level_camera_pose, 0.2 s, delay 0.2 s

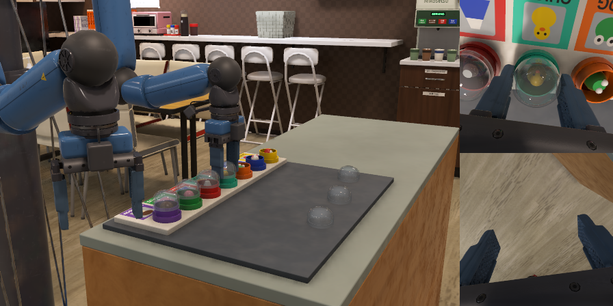R -189 287 701, 0 100 0, 93 0 38, 94. L -13 363 1153, 0 100 -1, 55 1 83, 52. Base. Camera 1226, 0 27 96, 100 1 0
R453572425500600500593500538094 L497591538500600499555501583052 B500500500

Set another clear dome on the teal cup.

L497591538500600499555501583063
